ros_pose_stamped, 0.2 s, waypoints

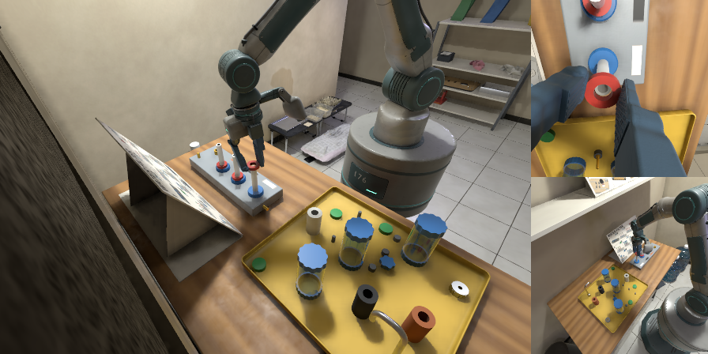R 518 -145 148, -10 4 -99, -96 26 11, 32. Base. Camera 857 328 569, -47 -61 -64, -77 63 -4
pose: {position: {x: 0.5185, y: -0.1447, z: 0.1480}, orientation: {x: 0.608, y: -0.792, z: -0.048, w: 0.030}}
gripper: {position: 0.0324}
base: {forward: 0.0000, left: 0.0000, turn_left: 0.000}

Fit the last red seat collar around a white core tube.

pose: {position: {x: 0.5188, y: -0.1441, z: 0.1437}, orientation: {x: 0.608, y: -0.792, z: -0.047, w: 0.030}}
gripper: {position: 0.0013}
